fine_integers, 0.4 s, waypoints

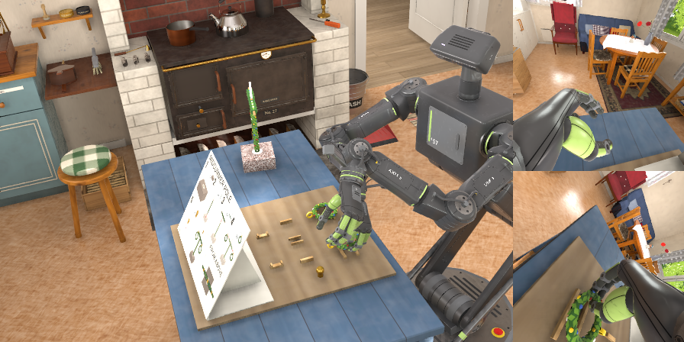R 525 95 52, 37 -8 -92, 20 98 0, 6, tips 15 35 124, 24 55 126, 6 56 125, -10 40 60, -21 40 54. L 679 206 251, 68 -8 -73, -11 -99 2, 46, tips 15 -16 125, 24 -78 126, 6 -78 125, -10 -40 66, -21 -39 59. Base. Camera 1279 1166 1199, -34 -76 -55, -88 46 -9
52455,9457,5156,2700,27387,-574,587,1529,3463,12409,2402,5453,12553,572,5648,12497,-959,4029,5964,-2114,3998,5409,67917,20586,25057,28701,-1439,11282,4619,1513,-1634,12453,2392,-7752,12562,621,-7754,12538,-978,-4019,6583,-2149,-3926,5930,0,0,0

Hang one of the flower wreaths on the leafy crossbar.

52427,9426,7382,2737,27452,-547,0,1706,4612,12008,2221,4855,12312,558,5051,12220,-1055,4207,5608,-2125,4126,5094,67910,20547,25085,28760,-1431,11355,4630,1520,-1619,12453,2389,-7756,12559,617,-7758,12535,-980,-4027,6595,-2130,-3952,5910,-16,-19,-1
